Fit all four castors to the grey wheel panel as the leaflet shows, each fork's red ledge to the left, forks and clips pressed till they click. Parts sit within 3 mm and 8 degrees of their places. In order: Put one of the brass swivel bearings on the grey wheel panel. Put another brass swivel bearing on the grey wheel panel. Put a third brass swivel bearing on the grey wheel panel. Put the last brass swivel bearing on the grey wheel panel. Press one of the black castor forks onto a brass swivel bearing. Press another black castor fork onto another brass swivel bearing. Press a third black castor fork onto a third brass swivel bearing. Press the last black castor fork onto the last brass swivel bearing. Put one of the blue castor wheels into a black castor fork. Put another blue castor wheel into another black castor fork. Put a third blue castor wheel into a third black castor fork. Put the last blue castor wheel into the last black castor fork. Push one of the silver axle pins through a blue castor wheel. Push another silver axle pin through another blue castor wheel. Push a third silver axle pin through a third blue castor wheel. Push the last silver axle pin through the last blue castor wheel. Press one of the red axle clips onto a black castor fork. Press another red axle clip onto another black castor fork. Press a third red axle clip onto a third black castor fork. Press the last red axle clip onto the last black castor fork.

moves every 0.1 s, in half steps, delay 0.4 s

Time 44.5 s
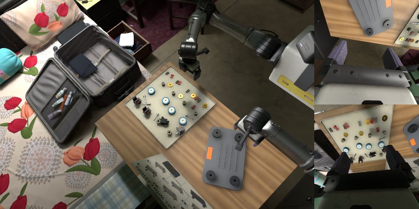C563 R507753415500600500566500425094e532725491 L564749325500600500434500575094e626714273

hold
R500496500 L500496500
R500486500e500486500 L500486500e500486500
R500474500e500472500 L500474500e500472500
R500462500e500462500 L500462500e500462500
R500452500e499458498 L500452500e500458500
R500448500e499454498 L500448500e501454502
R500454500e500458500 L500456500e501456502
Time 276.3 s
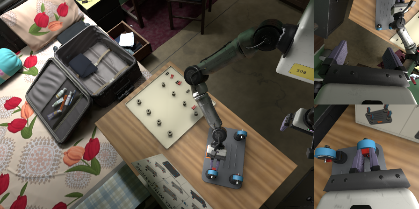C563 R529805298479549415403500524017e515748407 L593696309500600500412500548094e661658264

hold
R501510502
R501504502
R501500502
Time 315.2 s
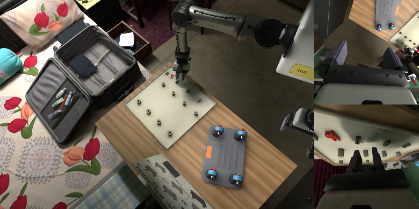C563 R492811442483586453594500465029e505690455 L593696308500600500412500548094e661658264

R491476509502500499500e512474523
R469474527505500497500e509474513 Le500500500
R448480544510500497500e499486498 Le500502500
R440504549510500497500e486512480
R445526546507500496500e481540467
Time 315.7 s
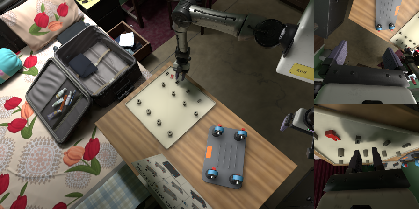C563 R491809443483587453594500465029e507687458 L593696308500600500412500548094e661658264

R468536525505500497500
R488530511
R497518504
R500508500
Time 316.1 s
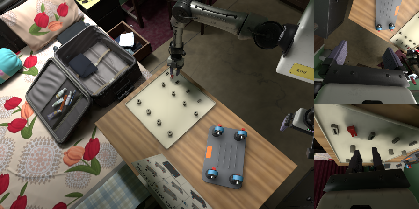C563 R482807451484589458594500465029e506687456 L593696309500600500412500548094e661658264

hold
hold
hold
R501502502
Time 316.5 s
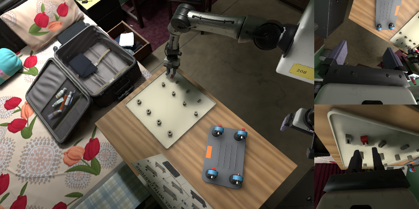C563 R478813454485590460594500465029e504695451 L593696308500600500412500548094e661658264

R499508503
R500516504502502499500
R502524504502504499500
R502528504500504500500
R501528502e503530492
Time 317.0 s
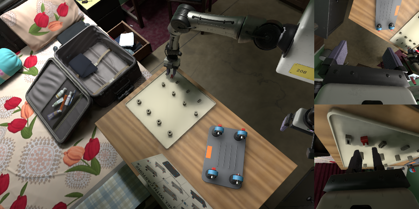C563 R478813454485590460594500465029e503696451 L593696308500600500412500548094e661658264

R501520502
R501512502
hold
hold
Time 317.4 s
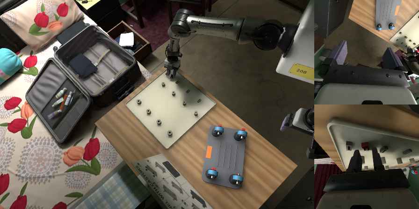C563 R478818455485591461593500463029e503700448 L593696308500600500412500548094e661658264

R501500502500500500471
hold
R500500500
hold
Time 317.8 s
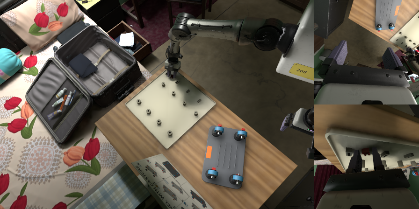C563 R478821455485591461593500463029e503704448 L593696308500600500412500548094e661658264

hold
hold
hold
hold
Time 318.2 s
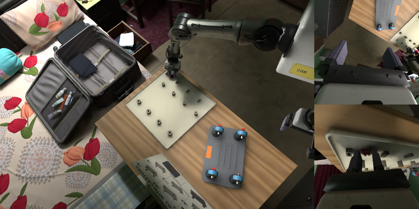C563 R478821455485591461593500463019e503704448 L593696308500600500412500548094e661658264

hold
Re504496507
hold
Re506496512
hold
Re505498511
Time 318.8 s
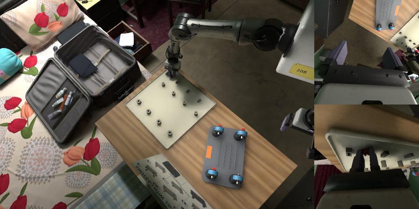C563 R478821455485591461593500463017e503704448 L593696308500600500412500548094e661658264

hold
Re505498511
hold
Re505498511
